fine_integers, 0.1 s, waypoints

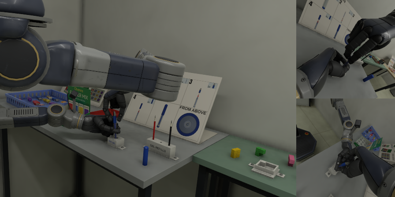R 519 1 969, 5 -6 -100, -36 93 -8, 16, tips 15 31 124, 24 62 125, 7 62 125, -10 40 66, -21 39 60. L 522 -11 917, 10 -96 -26, -99 -11 0, 0, tips 18 -44 121, 18 -49 123, 7 -45 62, -10 -43 55, -22 -42 51. Base. Camera -91 -660 1248, 75 63 -22, 65 -75 8
51887,114,96933,-5653,30481,-1073,1551,1514,3147,12398,2378,6210,12536,665,6188,12506,-1000,3974,6596,-2144,3912,5969,52184,-1068,91716,14894,-13366,11390,0,1838,-4383,12136,1761,-4869,12253,658,-4513,6233,-1011,-4331,5550,-2194,-4188,5083,0,0,0

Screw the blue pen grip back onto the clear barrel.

51932,421,96969,-11486,28908,-1254,1138,1514,3397,12399,2378,5860,12536,665,5838,12506,-1002,3978,6612,-2103,3920,5914,52568,231,91672,15087,-13272,11497,0,2055,-7219,10473,2390,-2214,10457,657,-4516,6224,-1024,-4361,5524,-2134,-4122,5096,9,3,2
